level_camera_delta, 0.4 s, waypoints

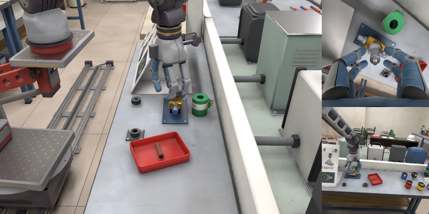R 15 389 684, 0 100 0, 48 -1 -88, 42, tips 18 -29 147, 18 29 147, -18 28 147, -18 -28 147. Base. Camera 463, -1 54 84, 100 2 0

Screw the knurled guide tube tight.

R512500492499396500499t500500500i500500500m500499499r500501499 B500500500
